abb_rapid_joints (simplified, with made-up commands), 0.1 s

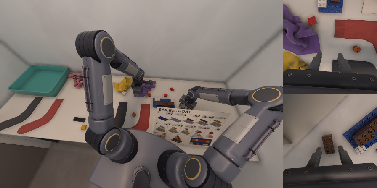R joints 14 57 19 96 -58 44 -113, 490 -172 59, 0 0 -100, 36 93 0, 46. L joints -9 38 -11 109 -24 36 -58, 443 199 142, 0 0 -100, -98 -21 0, 44. Torso joints 588. Base. Head 20 57. Camera 39 24 808, 51 19 -84, 35 -94 0
T_ROB_R: MoveAbsJ [13.5,57.1,19.1,96.2,-58.3,43.6,-112.7], v10, fine, tool0;
T_ROB_R: g_MoveTo 45.6;
T_ROB_L: MoveAbsJ [-9.1,38.5,-10.8,108.6,-23.5,35.7,-57.9], v10, fine, tool0;
T_ROB_L: g_MoveTo 43.6;
Set_torso [587.7];
Set_base [0.0,0.0,0.0];
Set_head [20.2,56.9];

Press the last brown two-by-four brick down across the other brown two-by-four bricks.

T_ROB_R: MoveAbsJ [15.0,58.3,19.6,95.9,-60.2,43.3,-117.3], v100, fine, tool0;
Set_base [0.1,-0.2,0.0];
Set_head [20.1,56.9];
